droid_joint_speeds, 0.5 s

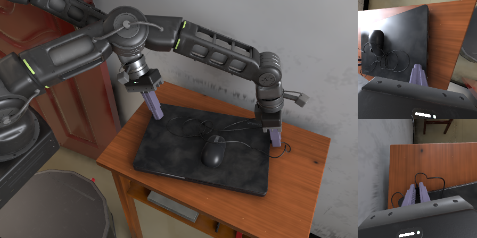R joints 22 66 -72 54 -128 -53 5, 465 -746 792, 8 -30 -95, -97 -25 0, 14. L joints -48 76 7 64 3 39 49, 374 -396 809, -10 -45 -89, -2 89 -45, 0. Torso joints 520. Camera -155 -752 1513, 58 31 -75, 47 -88 0

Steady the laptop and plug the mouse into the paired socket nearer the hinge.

[0.02, 0.01, -0.02, -0.03, 0.01, 0.06, 0.00, 1.00, 0.01, -0.04, 0.00, 0.07, 0.00, -0.03, -0.01, 0.99, 0.000]
